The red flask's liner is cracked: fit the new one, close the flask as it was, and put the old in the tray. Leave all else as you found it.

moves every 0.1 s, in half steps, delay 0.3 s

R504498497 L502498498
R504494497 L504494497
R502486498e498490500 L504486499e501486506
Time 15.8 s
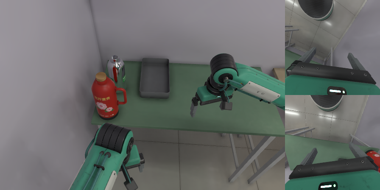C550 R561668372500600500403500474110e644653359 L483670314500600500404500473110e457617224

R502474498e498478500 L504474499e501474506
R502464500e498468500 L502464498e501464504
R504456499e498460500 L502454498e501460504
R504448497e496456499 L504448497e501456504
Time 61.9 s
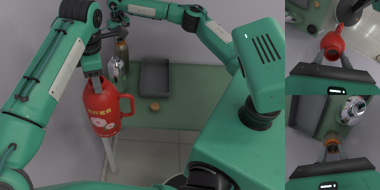C550 R470682501500600500417500444037e559631471 L466619362499600500524500403053e446589274

hold
hold
hold
R502498498
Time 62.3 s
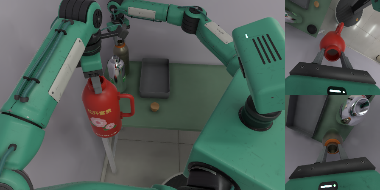C550 R470684500500600500417500444037e559632471 L466619362499600500524500403053e446589274

R502498498500500500537
hold
hold
hold
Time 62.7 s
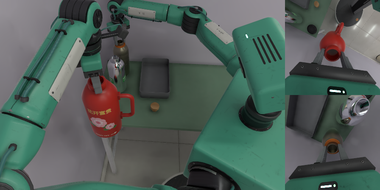C550 R470684500500600500417500444038e559632471 L466619362499600500524500403053e446589274

hold
R502504498
R504512497
R504510497
hold
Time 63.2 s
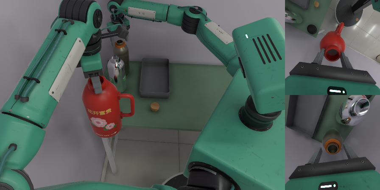C550 R470684500500600500417500444074e559632471 L466619362499600500524500403053e446589274

hold
R502496498500500500479
hold
hold
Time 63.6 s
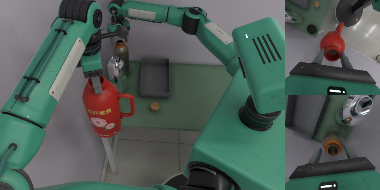C550 R470686500500600500417500444074e559633471 L466619362499600500524500403053e446589274

hold
hold
R502498498502500500496
hold
R502498498500500500500
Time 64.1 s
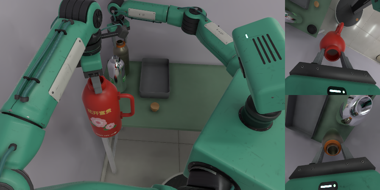C550 R470686500500600500417500444057e559633471 L466619362499600500524500403053e446589274

hold
R504490497
R504478497
R501462496
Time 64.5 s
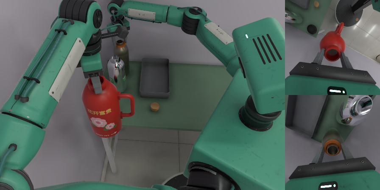C550 R470686500500600500417500444057e559633471 L466619362499600500524500403053e446589274

R501448492
R498448472
R495458442
R492470420
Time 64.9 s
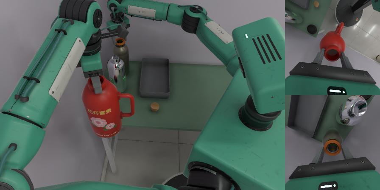C550 R470680500500600500417500444057e559631471 L466619362499600500524500403053e446589274

R490482408e493486495
R490490410
R491494418
R493496432
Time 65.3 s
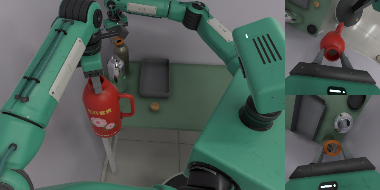C550 R468673487500600500417500444057e559627471 L466619362499600500524500403053e446589274

R496496450
R499496470
R500498488
hold
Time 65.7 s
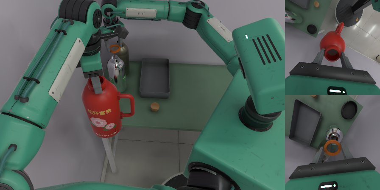C550 R465672471500600500417500444057e559625470 L466619362499600500524500403053e446589274

hold
hold
R504514497
R504532497
R504544497
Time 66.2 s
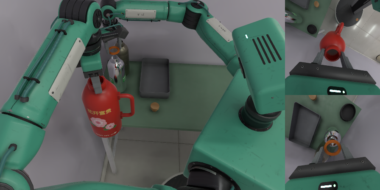C550 R465672468500600500417500444057e558625470 L466619362499600500524500403053e446589274

R502544498
R502536498
R502526500
R502520500
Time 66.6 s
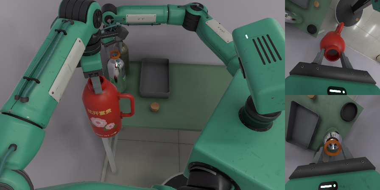C550 R465679468500600500417500444057e558628471 L466619362499600500524500403053e446589274

R502518498
R502510498
hold
R502502500
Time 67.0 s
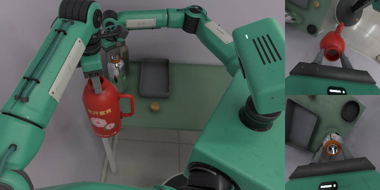C550 R465686468500600500417500444057e558632471 L466619362499600500524500403053e446589274

hold
R502498500
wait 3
R502498498500500500515
hold
hold
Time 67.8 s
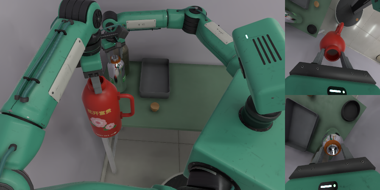C550 R465686468500600500417500444057e558632471 L466619362499600500524500403053e446589274

hold
hold
R502490500
R502482500
R502484498
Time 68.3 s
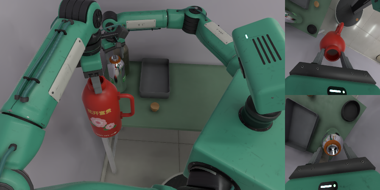C550 R465686468500600500417500444072e558632471 L466619362499600500524500403053e446589274

R504492497
hold
hold
R502498500500500500460
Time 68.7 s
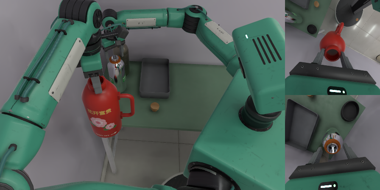C550 R465684468500600500417500444072e558631471 L466619362499600500524500403053e446589274

R502498500500500500460
R502498498500500500468
hold
hold
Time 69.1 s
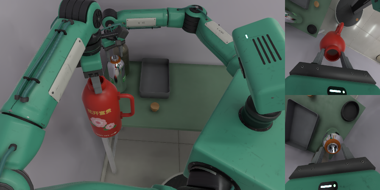C550 R465684468500600500417500444049e558631471 L466619362499600500524500403053e446589274

hold
hold
hold
hold
hold
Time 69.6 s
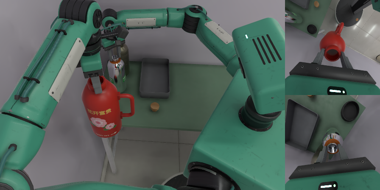C550 R465684468500600500417500444037e558631471 L466619362499600500524500403053e446589274

R502480498
R501458494
R496438472
R490432447
R482452422
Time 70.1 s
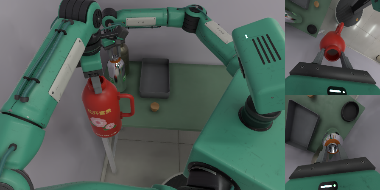C550 R465681468501600500417500444037e558631471 L466619362499600500524500403053e446589274

R477480406
R476498398
R476500398
R479500402
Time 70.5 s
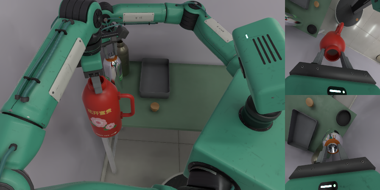C550 R462671455500600500417500444037e555625468 L466619362499600500524500403053e446589274

R482500410
R487498431
R491498455
R497498478
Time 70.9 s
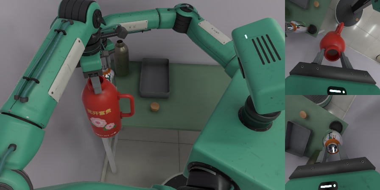C550 R456672433500600500417500444037e545625462 L466619362499600500524500403053e446589274

R501496494
hold
hold
R504506499e498500498
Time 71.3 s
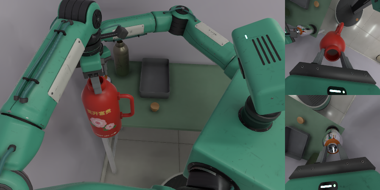C550 R454672425500600500417500444037e540625458 L466619362499600500524500403053e446589274

R504518499
R502520502
R502518502
R502518500
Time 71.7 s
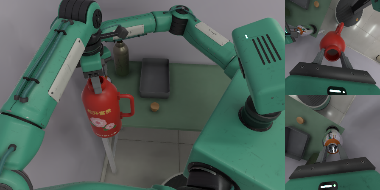C550 R454674425500600500417500444037e540625458 L466619362499600500524500403053e446589274

R504518499
R504516499
R504514499
R502508500
